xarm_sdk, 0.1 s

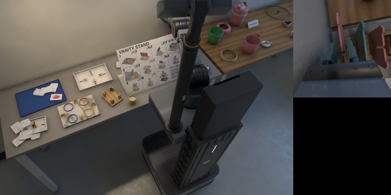R 658 -288 104, 2 -68 -73, -100 -2 -1, 30. Base. Camera -535 555 1219, 53 -26 -81, -42 -91 1
arm.set_servo_cartesian([658.1, -288.4, 104.0, -179.6, -42.8, -89.0])
arm.set_gripper_position(275)
base.move(0.0, 0.0, 0.0)

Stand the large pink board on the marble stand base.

arm.set_servo_cartesian([658.0, -288.4, 104.2, -179.5, -42.8, -89.1])
arm.set_gripper_position(4)
